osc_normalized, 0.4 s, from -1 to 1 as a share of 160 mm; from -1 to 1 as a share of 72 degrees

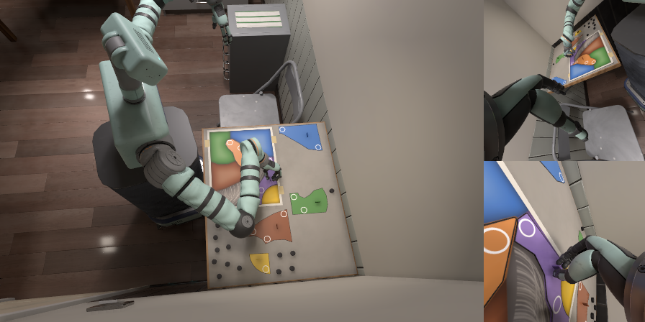R 442 -291 21, -12 -36 -93, 94 -35 2, 9, tips 12 27 105, 17 47 106, 4 50 105. L 401 270 283, 0 0 -100, -27 96 0, 81, tips 13 10 103, 18 -89 104, 3 -90 105. Base. Camera 161 -578 1137, 16 33 -93, 94 -32 4

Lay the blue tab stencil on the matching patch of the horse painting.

[-0.002, 0.001, 0.067, 0.000, 0.000, 0.000, 0.60, 0.003, 0.008, 0.005, 0.000, -0.008, 0.003, 0.000, 0.000, 0.000, 0.000, 0.000, 0.000, 0.000, 0.000, 0.000, -1.00, 0.000, 0.000, 0.000, 0.000, 0.000, 0.000, 0.000, 0.000, 0.000, 0.000, 0.000, 0.000]
